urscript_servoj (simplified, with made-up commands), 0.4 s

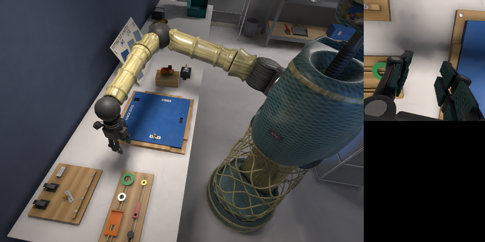R joints 105 61 72 102 -83 -84 98, 733 -387 124, -2 1 -100, -86 -52 1, 50. Torso joints 675. Base. Camera 828 136 873, -41 -49 -77, -81 59 5
servoj([1.8304, 1.0715, 1.2580, 1.7816, -1.4533, -1.4729, 1.7135])
rq_move(142)
set_torso([0.675])
set_base([0.000, 0.000, 0.0000])

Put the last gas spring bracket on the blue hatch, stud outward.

servoj([1.7796, 0.8815, 1.2773, 1.4715, -1.4206, -1.4516, 1.7591])
rq_move(141)
set_base([0.000, 0.000, 0.0005])
